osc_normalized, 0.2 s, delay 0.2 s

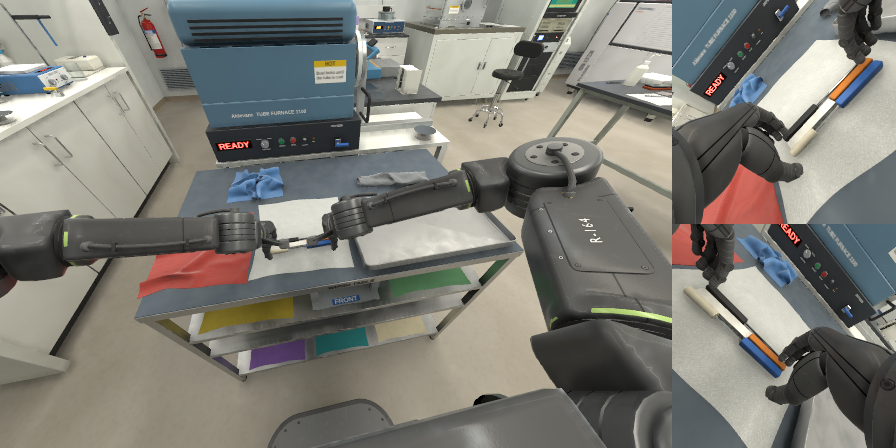R 517 -76 37, 3 0 -100, 99 12 3, 38, tips 13 15 105, 17 64 106, 4 66 105, -10 66 102, -23 67 92. L 520 82 37, 3 0 -100, -99 13 -3, 42, tips 13 -13 104, 18 -68 105, 4 -68 105, -10 -67 102, -23 -69 92. Base. Camera 133 -15 504, 68 -13 -72, -19 -98 0

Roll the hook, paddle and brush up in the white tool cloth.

[-0.111, -0.017, -0.014, 0.004, -0.028, -0.069, 0.12, 0.000, 0.000, 0.000, 0.000, 0.000, 0.000, 0.000, 0.000, 0.000, 0.000, 0.000, 0.000, 0.000, 0.000, 0.000, -0.096, 0.029, -0.012, 0.007, -0.029, 0.036, 0.05, 0.000, 0.013, 0.000, 0.000, -0.006, 0.000, 0.000, 0.000, 0.000, 0.000, -0.006, 0.000, 0.000, -0.010, 0.000, 0.000, 0.000, 0.000]
